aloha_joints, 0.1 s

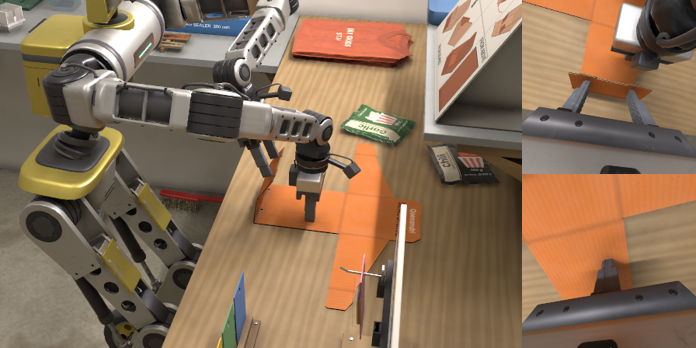R joints 98 18 -120 84 -79 63 62, 478 -77 15, 1 0 -100, 1 -100 0, 0. L joints 100 8 -103 112 -107 81 107, 381 -34 107, 38 0 -92, 0 -100 0, 66. Torso joints 347. Base. Camera 631 -1392 950, -16 83 -53, 98 20 1
[1.753, 0.138, -1.796, 1.958, -1.860, 1.418, 1.866, 0.60, 1.707, 0.310, -2.101, 1.473, -1.381, 1.101, 1.076, 0.00, 0.347, 0.000, 0.000, 0.000]

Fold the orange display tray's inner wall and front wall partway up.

[1.781, 0.154, -1.769, 2.000, -1.835, 1.444, 1.887, 0.60, 1.702, 0.309, -2.103, 1.472, -1.381, 1.099, 1.075, 0.00, 0.347, 0.000, 0.000, 0.000]
